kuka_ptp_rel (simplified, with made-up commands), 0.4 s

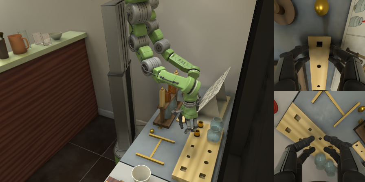R joints 46 -6 41 62 139 120 -26, 370 -502 153, 0 0 -100, -48 88 0, 24, tips 19 -20 146, 18 20 147, -18 20 146, -18 -20 147. L joints -29 4 22 43 157 81 -13, 419 6 -16, 0 0 -100, 95 -32 0, 54, tips 18 34 147, 18 -35 147, -18 -35 147, -18 35 146. Torso joints 831. Base. Camera 310 -1341 878, -20 84 -51, 98 19 -6

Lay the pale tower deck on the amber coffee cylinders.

R: PTP_REL {A1 0.05, A2 -0.11, A3 0.06, A4 0.10, A5 0.00, A6 0.03, A7 -0.06}
L: PTP_REL {A1 -0.62, A2 -9.77, A3 10.98, A4 9.72, A5 -5.55, A6 14.00, A7 -4.89}
L: GRIP(37.6)
L: SET_thumb({thumb_x 0.0, thumb_y -11.7, thumb_z -4.0})
L: SET_index({index_x 0.0, index_y 15.2, index_z -6.5})
L: SET_middle({middle_x 0.0, middle_y 15.3, middle_z -6.5})
L: SET_ring({ring_x 0.0, ring_y -15.0, ring_z -6.5})
